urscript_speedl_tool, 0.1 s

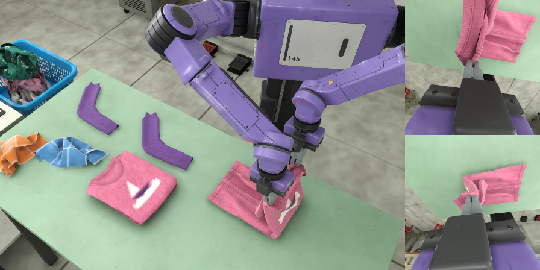R 172 845 508, 11 99 1, -80 8 59, 3. L 260 844 627, -2 99 -16, -80 8 59, 3. Base. Camera 1835, 0 76 65, 100 0 0

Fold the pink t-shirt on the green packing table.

speedl(in_tool([-0.020, -0.092, 0.005, 0.02, -0.06, -0.17]), a=5) # right
rq_move(252) # right
speedl(in_tool([-0.019, -0.059, -0.002, 0.02, -0.01, -0.16]), a=5) # left
rq_move(253) # left
set_base([-0.016, 0.000, -0.19])
